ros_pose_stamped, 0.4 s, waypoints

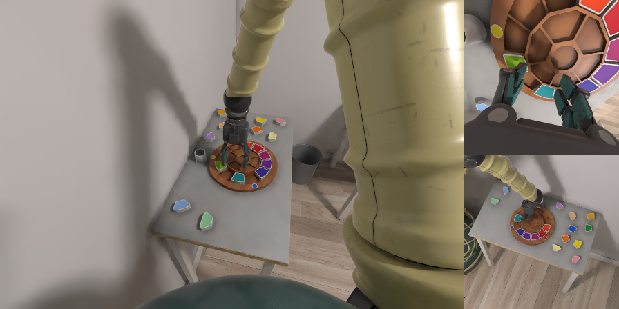R 625 -193 67, -17 9 -98, -47 -88 0, 63. Base. Camera 128 -25 608, 68 -22 -70, -30 -95 0
pose: {position: {x: 0.6247, y: -0.1932, z: 0.0666}, orientation: {x: -0.966, y: 0.239, z: 0.094, w: 0.021}}
gripper: {position: 0.0635}
base: {forward: 0.0000, left: 0.0000, turn_left: 0.000}

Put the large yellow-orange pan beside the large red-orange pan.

pose: {position: {x: 0.7311, y: -0.2064, z: 0.0667}, orientation: {x: -0.999, y: 0.002, z: 0.036, w: -0.002}}
